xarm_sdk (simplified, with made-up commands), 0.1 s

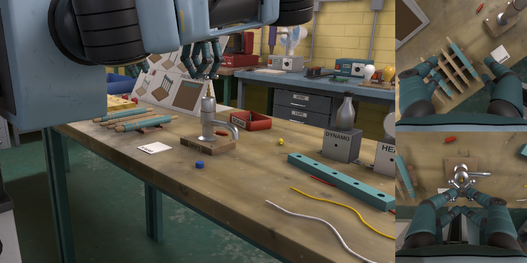R 417 -39 1061, -1 0 -100, 3 -100 0, 14, tips 19 -14 131, 19 17 132, -19 5 128, -19 -7 128. L 404 210 1049, 32 -25 -91, -62 -79 0, 81, tips 18 48 131, 19 -48 131, -19 -48 131, -19 48 131. Base. Camera -170 -652 1174, 65 69 -30, 73 -68 1
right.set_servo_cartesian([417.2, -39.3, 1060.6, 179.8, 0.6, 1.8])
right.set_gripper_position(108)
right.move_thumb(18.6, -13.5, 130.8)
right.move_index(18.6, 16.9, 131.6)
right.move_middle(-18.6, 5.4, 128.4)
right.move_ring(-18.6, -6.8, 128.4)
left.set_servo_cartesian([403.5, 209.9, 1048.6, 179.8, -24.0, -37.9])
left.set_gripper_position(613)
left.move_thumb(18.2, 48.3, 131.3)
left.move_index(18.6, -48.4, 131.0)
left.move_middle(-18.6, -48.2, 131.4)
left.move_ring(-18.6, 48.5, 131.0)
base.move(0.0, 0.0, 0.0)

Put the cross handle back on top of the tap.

right.set_servo_cartesian([426.0, -37.7, 1049.1, 179.9, 0.1, -0.1])
right.set_gripper_position(4)
right.move_thumb(18.6, -4.3, 127.1)
right.move_index(18.6, 0.7, 125.4)
right.move_middle(-18.6, -0.3, 125.7)
right.move_ring(-18.6, -1.0, 125.7)
left.set_servo_cartesian([403.4, 209.8, 1048.7, 179.8, -24.0, -38.0])
left.set_gripper_position(616)
left.move_thumb(18.1, 48.5, 131.3)
left.move_index(18.6, -48.7, 131.0)
left.move_middle(-18.6, -48.5, 131.3)
left.move_ring(-18.6, 48.2, 130.7)
base.move(-0.1, 0.0, 0.0)
